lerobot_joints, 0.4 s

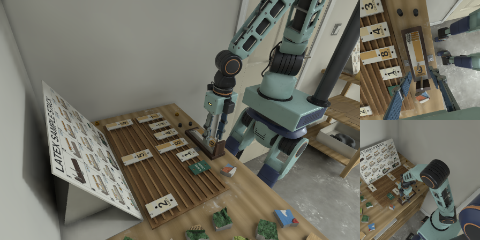R joints -38 24 -37 132 28 31 66, 379 25 70, 0 0 -100, -100 -4 0, 55. Torso joints 398. Base. Camera 832 460 533, -47 -69 -55, -85 52 7
{"j1.pos": -37.7, "j2.pos": 23.7, "j3.pos": -37.5, "j4.pos": 132.3, "j5.pos": 27.9, "j6.pos": 31.3, "j7.pos": 66.0, "grip.pos": 40, "t1.pos": 398.5, "forward.pos": 0.0, "left.pos": 0.0, "turn_left.pos": 0.0}

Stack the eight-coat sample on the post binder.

{"j1.pos": -39.5, "j2.pos": 16.9, "j3.pos": -39.0, "j4.pos": 130.6, "j5.pos": 17.5, "j6.pos": 37.5, "j7.pos": 58.7, "grip.pos": 40, "t1.pos": 398.4, "forward.pos": -0.1, "left.pos": 0.2, "turn_left.pos": 0.0}
